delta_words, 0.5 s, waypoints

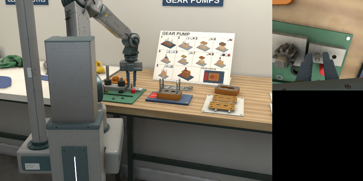R -27 457 1518, 0 100 0, 100 0 -6, 19. Camera 492, 0 31 95, 100 1 0

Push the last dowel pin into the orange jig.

R right 0 tipaway 0 close 19
